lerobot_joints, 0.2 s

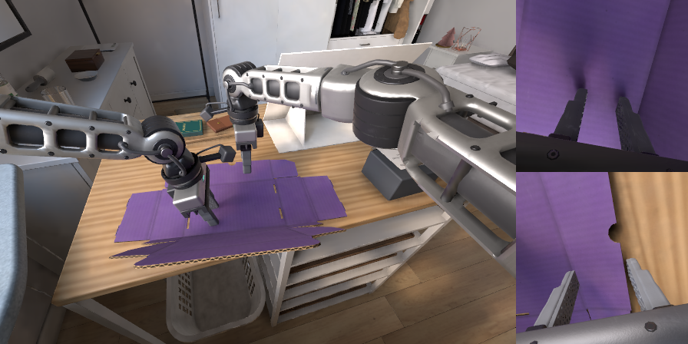R joints 90 2 -104 43 -77 84 -50, 559 -41 857, -8 0 -100, 100 0 -8, 56. L joints 100 27 -118 102 -80 52 -21, 420 48 837, 0 -24 -97, -100 0 0, 34. Torso joints 363. Base. Head -8 44. Camera 119 -11 1240, 71 -10 -69, -14 -99 0
{"right_j1.pos": 89.5, "right_j2.pos": 1.7, "right_j3.pos": -103.9, "right_j4.pos": 43.2, "right_j5.pos": -77.1, "right_j6.pos": 83.6, "right_j7.pos": -49.9, "right_grip.pos": 51, "left_j1.pos": 100.5, "left_j2.pos": 27.0, "left_j3.pos": -118.2, "left_j4.pos": 102.2, "left_j5.pos": -79.6, "left_j6.pos": 52.1, "left_j7.pos": -21.2, "left_grip.pos": 31, "t1.pos": 362.8, "forward.pos": 0.0, "left.pos": 0.0, "turn_left.pos": 0.0, "pan.pos": -8.0, "tilt.pos": 44.0}

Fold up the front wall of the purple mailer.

{"right_j1.pos": 87.8, "right_j2.pos": 1.5, "right_j3.pos": -104.4, "right_j4.pos": 42.7, "right_j5.pos": -77.8, "right_j6.pos": 82.0, "right_j7.pos": -50.1, "right_grip.pos": 51, "left_j1.pos": 99.1, "left_j2.pos": 26.5, "left_j3.pos": -119.1, "left_j4.pos": 101.3, "left_j5.pos": -80.7, "left_j6.pos": 50.8, "left_j7.pos": -20.8, "left_grip.pos": 31, "t1.pos": 361.9, "forward.pos": 0.1, "left.pos": 0.0, "turn_left.pos": 0.0, "pan.pos": -8.0, "tilt.pos": 44.0}
